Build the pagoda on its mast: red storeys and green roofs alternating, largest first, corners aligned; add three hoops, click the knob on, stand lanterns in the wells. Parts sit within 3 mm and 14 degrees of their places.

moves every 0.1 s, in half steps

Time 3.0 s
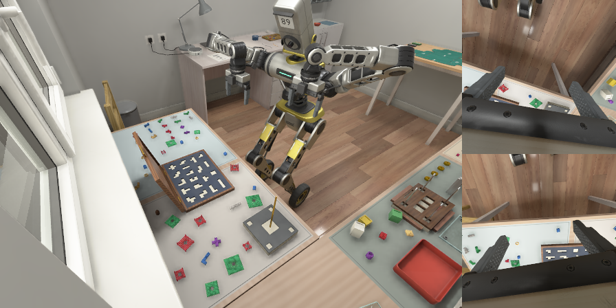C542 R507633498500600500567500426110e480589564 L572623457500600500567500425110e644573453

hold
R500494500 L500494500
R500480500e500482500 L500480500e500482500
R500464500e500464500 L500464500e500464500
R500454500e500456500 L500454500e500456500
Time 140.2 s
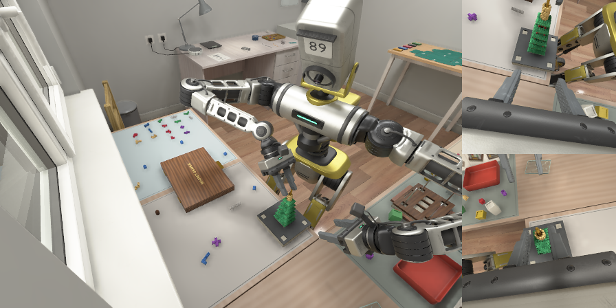C542 R547648373540571442418500443030e466596440 L572655343460571558582500557060e663611332

R437480527503516501500
R415502504508530504500e488492559
R412520493510536505500e489498544
R416528494508538504500e490510535
R419532497507538502500
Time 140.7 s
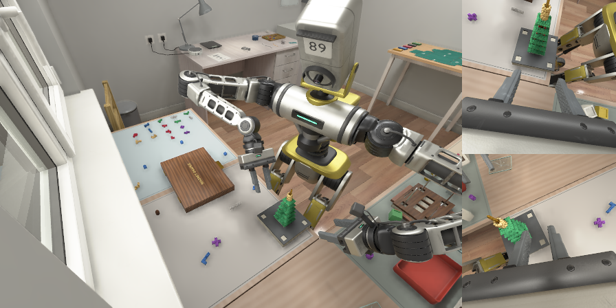C542 R525651374521575437405500469030e462595455 L572655343460571558582500557060e663611332

R422532500507538502500
R424532499507536502500
R427532501507536502500
R427530503507538502500e496510514
R425530503509538501500e499506509
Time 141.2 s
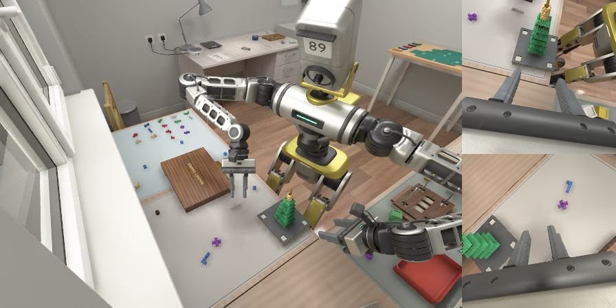C542 R505660374498580440400500504030e461600461 L572655343460571558582500557060e663611332

R425526503508538499500e499508509
R428526505506538498500e499508509
R428524505506536498500e499510509
R427522507508536499500e499508504
R425520508508536498500
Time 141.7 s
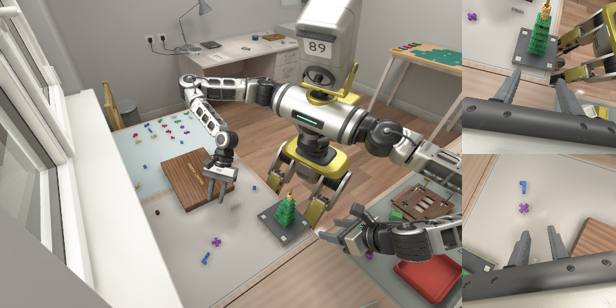C542 R484666375479584449408500539030e460602463 L572655343460571558582500557060e663611332

R427518507508536498500
R427518507508538498500
R427516507505538496500
R425514508505536496500
R423514508505536496500e500500494
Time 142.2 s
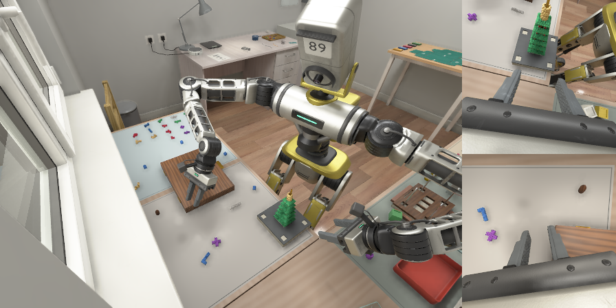C542 R463671377467587464427500568030e460604464 L572655343460571558582500557060e663611332

R425514510506536494500e501498489
R427514509504536494500
R427516507504538494500
R427518507504538494500
R428520506504536494500
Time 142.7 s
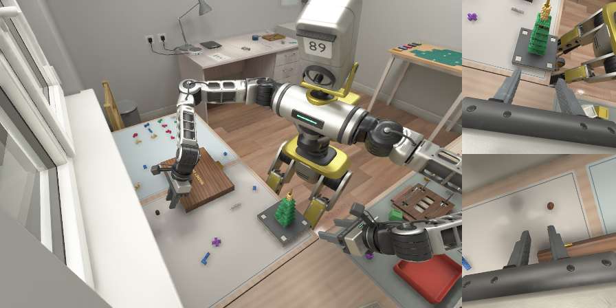C542 R443676380462591482456500590030e460606460 L572655343460571558582500557060e663611332

R432524505502536493500
R440528503501532496500
R451528503501528497500
R467522502501520497500
R481514500499512498500
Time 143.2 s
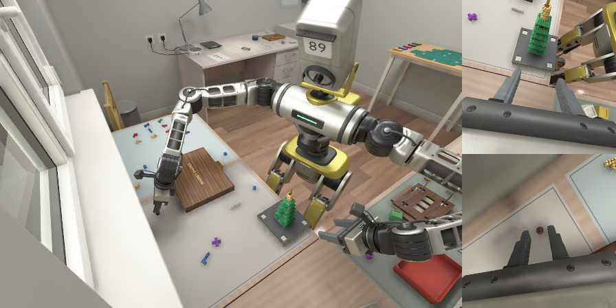C542 R430683380463593493480500598030e461610453 L572655343460571558582500557060e663611332

R491506499
hold
R500500500
hold
R500502500
R502512499
R502526499
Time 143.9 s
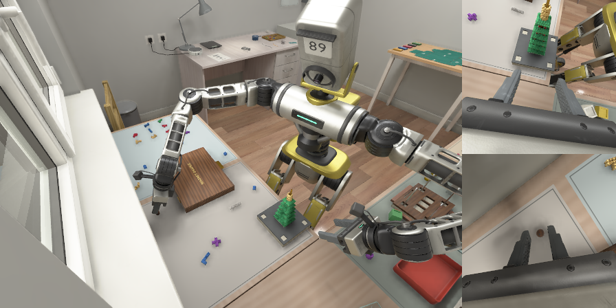C542 R429684380463593492481500598030e462611452 L572655343460571558582500557060e663611332

R500532500
R500530500
R500520500
R500510500
hold
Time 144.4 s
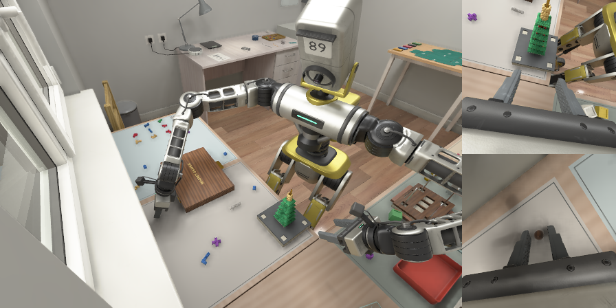C542 R429690380463593493481500598030e462614451 L572655343460571558582500557060e663611332

hold
R500500500502500499478
hold
R500500500500500500500
hold
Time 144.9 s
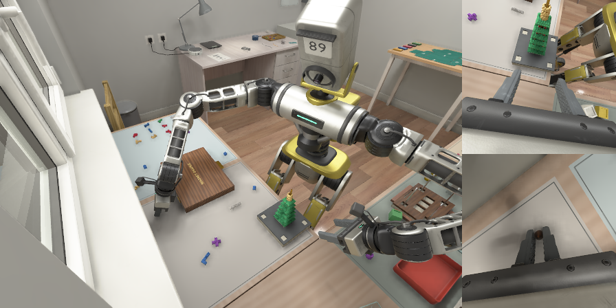C542 R429691380463593493481500598014e462614450 L572655343460571558582500557060e663611332

R500496500
R500472500500500500494e497480505
R504446499500498500500e497466509 Le502500499
R518434498500484500500
R534432495500470500500
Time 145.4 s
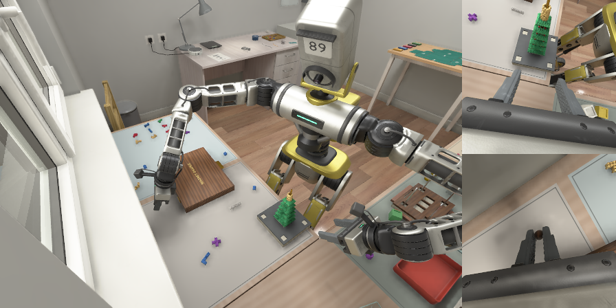C542 R431681380463593491476500597014e461609453 L572655343459571558582500557060e663611332

R554438493500464500500
R568442490500462500500
R577446492502462499500
R584446492502464499500
R588448492499464498500
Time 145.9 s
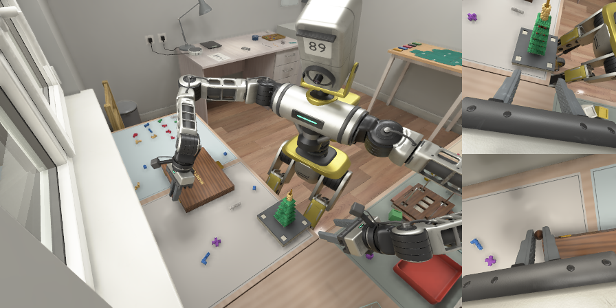C542 R452663378469593478441499581014e461601460 L572655343460571558582500557060e663611332

R592452491499462498500
R594454491500462500500e504472499
R597454489500462500500
R603458492502462499500
R604460491502464499500
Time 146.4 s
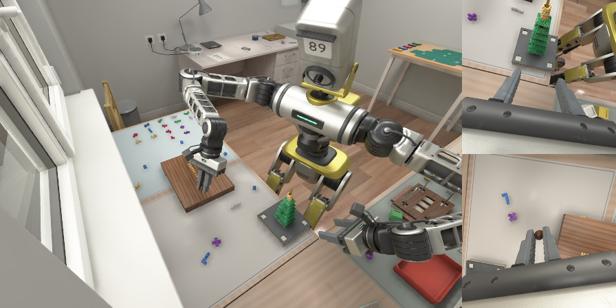C542 R479650375479593469416499554014e462595459 L572655343460571558582500557060e663611332

R604462489499464498500
R606464491499464498500
R609470492500464500500e514472458
R608474490500466500500e519468450
R608476490499468498500
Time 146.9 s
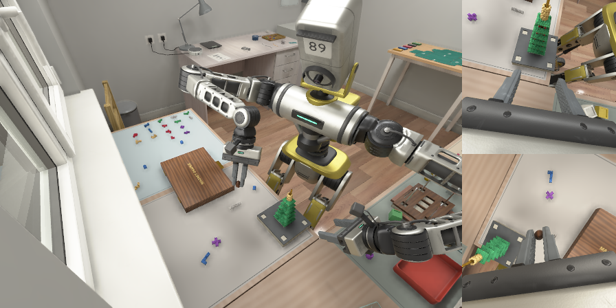C542 R509642373491593463403499523014e465587448 L572655343460571558582500557060e663611332

R611482491501468497500
R611488491500470500500
R611494491500472500500
R609500492500476500500
R603506492499480498500
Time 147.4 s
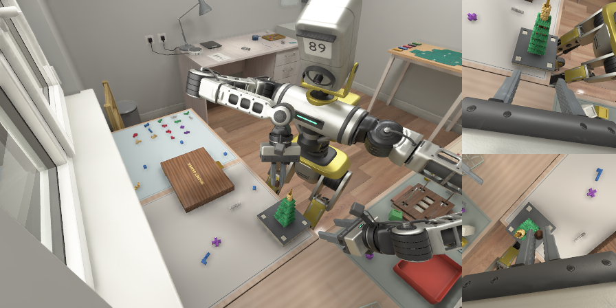C542 R539640371500593463400499498014e475583429 L572655343460571558582500557060e663611332

R578508494499486498500
R551508496499490498500
R525504498
R506502500
hold
hold
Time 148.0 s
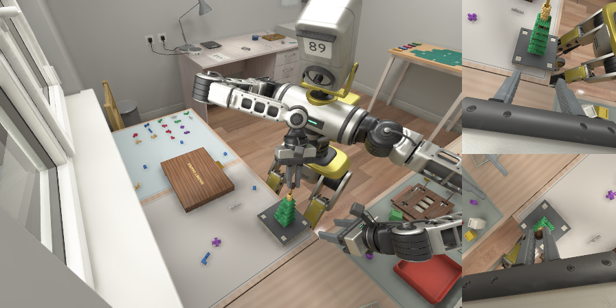C542 R549641370503593462400500491014e482582420 L572655343460571558582500557060e663611332

hold
R500506500
R498510501
R498512501
R500514500
R500516500
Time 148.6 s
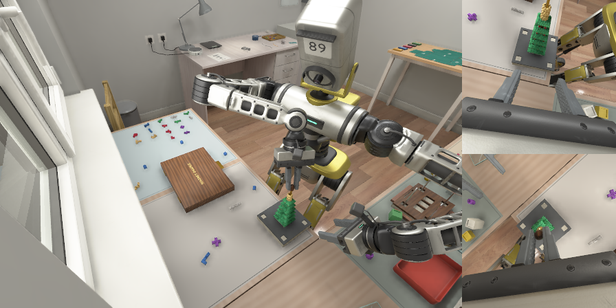C542 R549644370503593462400500491014e481584420 L572655343460571558582500557060e663611332

R500518500e503500497
R500518500
R500520500
R500526500503500501500
R500528500
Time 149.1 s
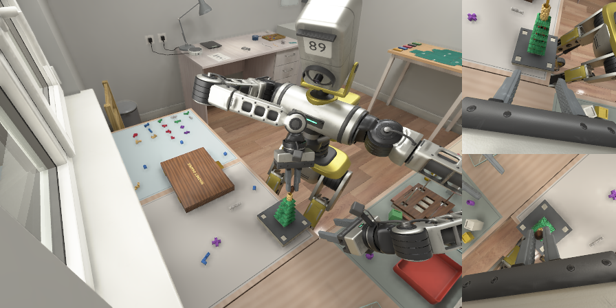C542 R549645370503592461400500492014e482584420 L572655343460571558582500557060e663611332

R498530501
hold
hold
hold
R498516501
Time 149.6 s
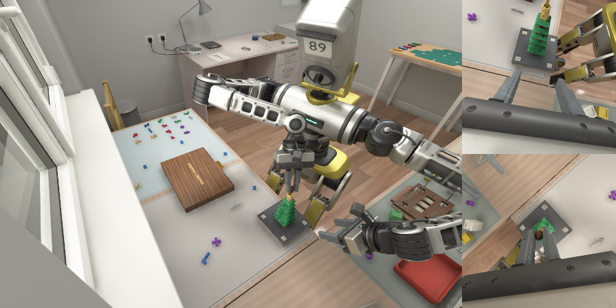C542 R549646370503592460400500492015e482584420 L572655343460571558582500557060e663611332

R499506503
R499500503
R499498503
hold
hold
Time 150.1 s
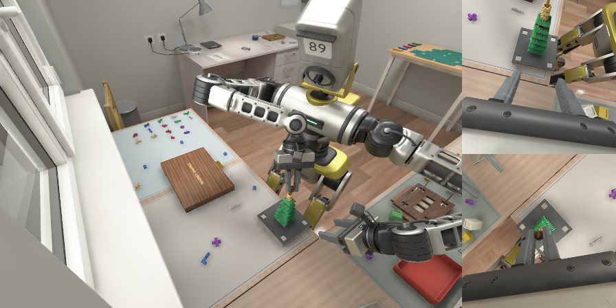C542 R549646370503593462400500492014e482584420 L572655343460571558582500557060e663611332

R499498503502500499513
hold
hold
hold
R499494498
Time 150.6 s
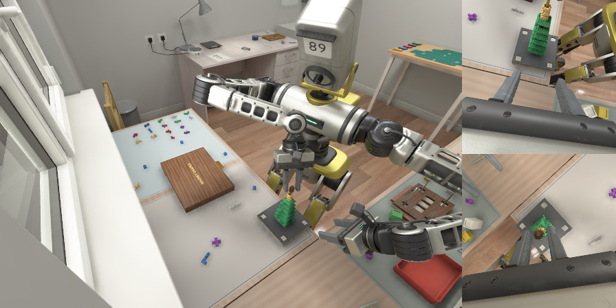C542 R549645371503593463400500492027e481584420 L572655343460571558582500557060e663611332

R501468497
R494444502498498501500
R463452523494486500500
R428474544491472499500
R412494558493468498500
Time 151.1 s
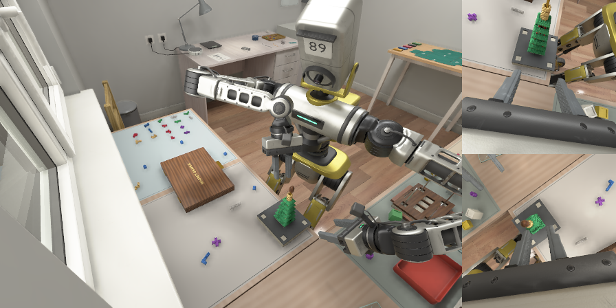C542 R538635377509591459402500478027e473583432 L572655343460571558582500557060e663611332

R412504560494472500500
R415514561496474499500e450550638
R416522565496478499500e467552645
R419528566495480497500e488554645
R420532566497482499500e504550642
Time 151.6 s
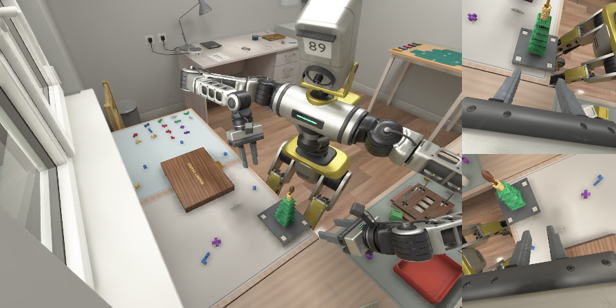C542 R515641394520588458410500457027e461597471 L572655343459571558582500557060e663611332

R423536567497486499500e522544638
R424538571497488499500
R427538572497490499500
R429540572496492499500
R431542573496494499500
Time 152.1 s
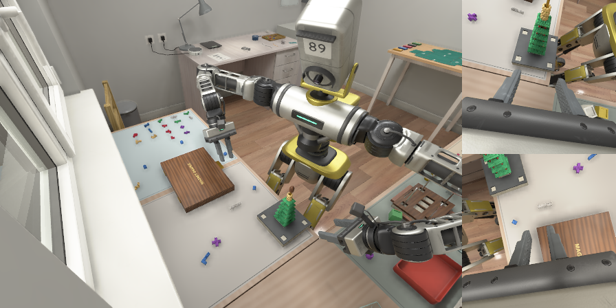C542 R495651414526586457414500449027e472607506 L572655343459571558582500557060e663611332

R432542577497496499500
R432540577497498499500
R435540578496498499500
R437540579495498497500
R438538581495500497500e548500537
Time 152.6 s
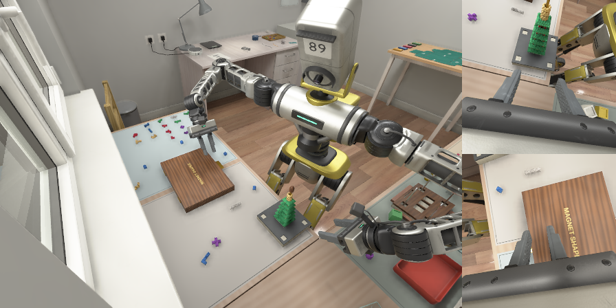C542 R477662435529584454415500447027e489607525 L572655343459571558582500557060e663611332

R440536581495500497500e541504529 Le500500500
R441534582495500497500e530502522
R439532583493502498500e522500516
R441530584492502496500e514502510
R441528584492500496500e503504503
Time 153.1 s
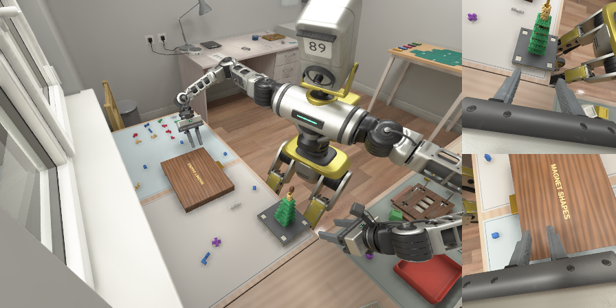C542 R460671458531579447414500449027e497608531 L572655343460571558582500557060e663611332

R441528584492500496500e491504497
R439526585492498494500e479508488 Le500500500
R438526581492496494500
R436528575492492496500
R439530570492488496500
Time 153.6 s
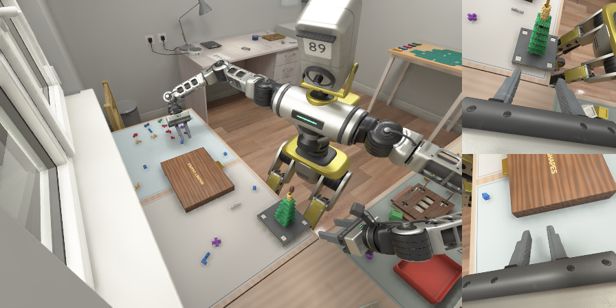C542 R444678481538573442416500445027e490610526 L572655343460571558582500557060e663611332

R446526555495486497500
R459520536497486499500
R476514516
R491506505500496500500
hold
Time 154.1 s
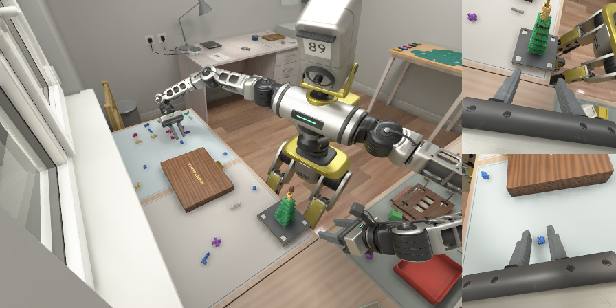C542 R436682487544570444421500438027e477612513 L572655343460571558582500557060e663611332

hold
R502512499502502499500
R502524499502504499500
R502530499
R500528500
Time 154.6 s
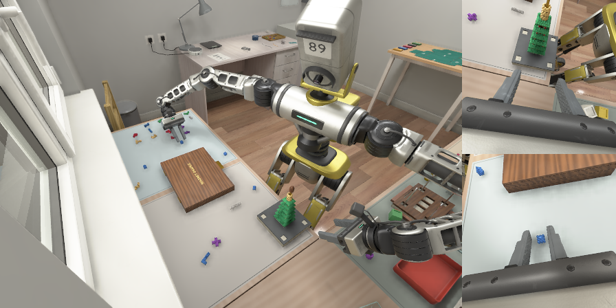C542 R437687487543571444420500440027e476613512 L572655343460571558582500557060e663611332

R500518500
R499510498
hold
hold
R498500501500500500481
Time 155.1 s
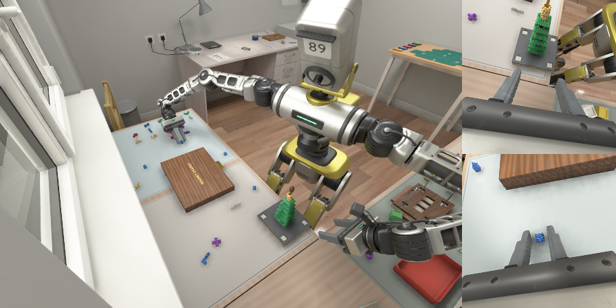C542 R437689487543571444420500440027e475614510 L572655343460571558582500557060e663611332

hold
R500500500
hold
R500496500
R500472500
R503448497500498500500
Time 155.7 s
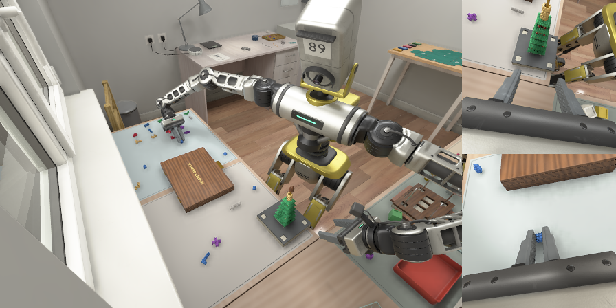C542 R436687487543571444420500440014e476613511 L572655343460571558582500557060e663611332

R517450482498484501500
R532464462498470501500
R548474442500464500500
R561480430500462500500
R567484421500464500500
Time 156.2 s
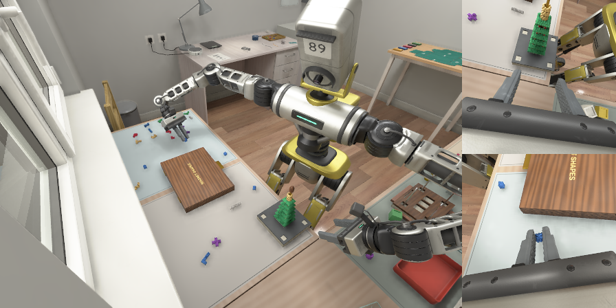C542 R447677475555571457439500421014e481610517 L572655343460571558582500557060e663611332

R568488419499466498500
R568490417499466498500
R568492417499468498500
R568494417500468500500
R568494417500470500500
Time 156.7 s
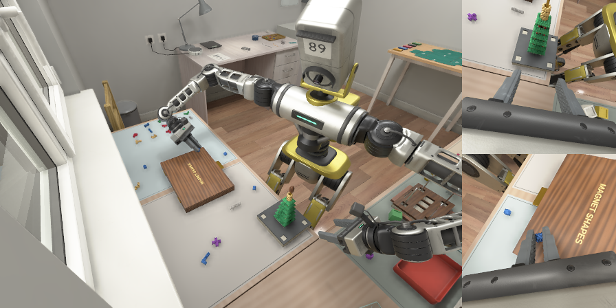C542 R465674453566571477467500406014e477610513 L572655343460571558582500557060e663611332

R568496419499472498500
R568496419499472498500
R568498417500472500500e457496434
R566498418498472501500
R566498418498474501500
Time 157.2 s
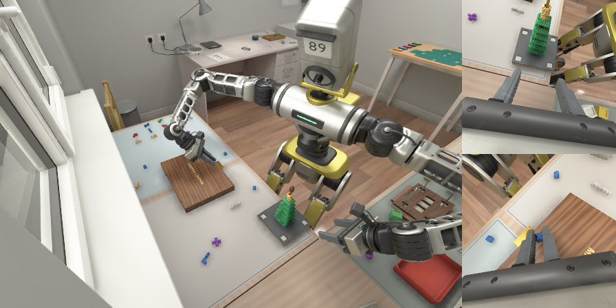C542 R484673430570571496494500400014e467610497 L572655343460571558582500557060e663611332

R566502420499474498500
R566502420499474498500
R566502418500476500500
R566502418500476500500e487504389
R566504418498478501500e496502385
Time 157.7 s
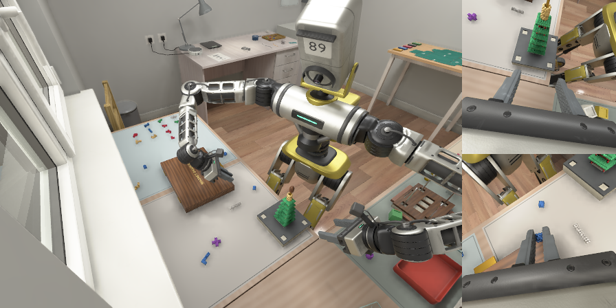C542 R503674408570571514519500402014e460613469 L572655343460571558582500557060e663611332

R568504417498478501500e507508386
R568506419500478500500e519512382
R566508418500478500500e529512383
R566508418498480501500e539516388
R566508418498482501500e549518393
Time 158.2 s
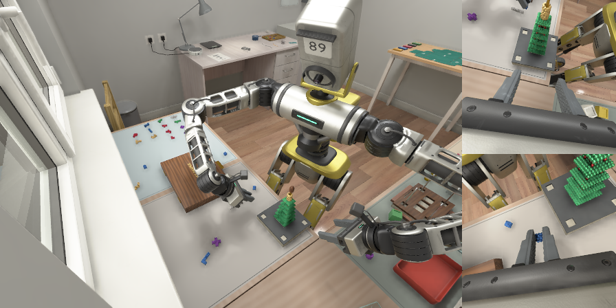C542 R521676385565571528539500408014e467616436 L572655343460571558582500557060e663611332

R566510420500482500500e561516396
R568510417500482500500e573516401
R568512417498484501500e584516403
R566514420498486501500e595516410
R560514426500488500500
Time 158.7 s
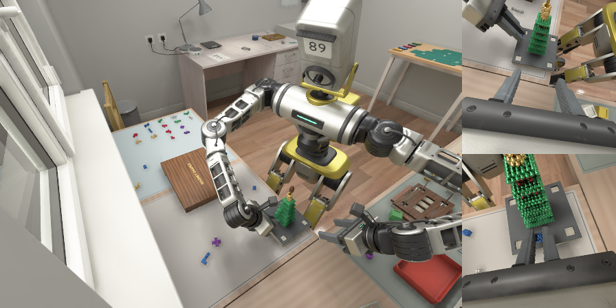C542 R538679365560571537552500415014e489620409 L572655343460571558582500557060e663611332

R545510443500490500500
R528508464498494501500
R513504483
hold
hold
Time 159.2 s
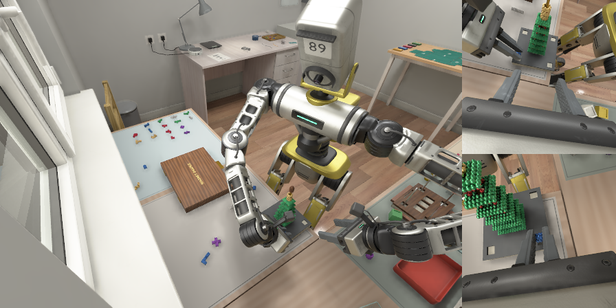C542 R547681354558571541558500418014e503623400 L572655343460571558582500557060e663611332

R497500499
hold
hold
R500512500
R502522499
